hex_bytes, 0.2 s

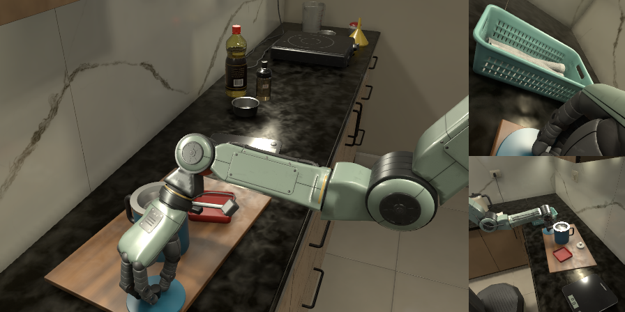R -143 637 580, -2 100 -3, -73 -4 -68, 12, tips 20 38 148, 31 69 150, 7 69 149, -14 52 67. Camera 680, 0 52 86, 100 0 0

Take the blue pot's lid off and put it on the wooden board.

7FB80580E800800800E237F2765827818866826800840819800800800
